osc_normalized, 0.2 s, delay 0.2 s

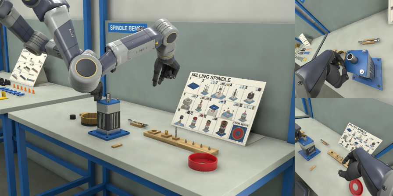R 464 -349 1153, -8 33 -94, 96 26 1, 12, tips 15 28 125, 15 66 125, 6 44 74, -10 40 66, -21 39 60. L 477 35 1007, 1 1 -100, -77 -64 -1, 0, tips 18 -36 106, 20 -57 107, 6 -43 70, -10 -41 62, -21 -40 56. Base. Camera -478 -1222 1382, 70 68 -22, 70 -71 1

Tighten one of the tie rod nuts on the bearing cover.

[0.000, 0.000, 0.000, 0.000, 0.000, 0.000, 0.77, 0.000, 0.000, 0.000, 0.000, 0.000, 0.000, 0.000, 0.000, 0.000, 0.000, 0.000, 0.000, 0.000, 0.000, 0.000, 0.000, 0.000, 0.000, 0.003, -0.007, -0.162, 1.00, 0.002, -0.007, -0.007, -0.002, 0.008, -0.006, 0.000, 0.000, 0.000, -0.001, -0.006, -0.006, 0.000, 0.000, 0.000, 0.000, 0.000, 0.000]
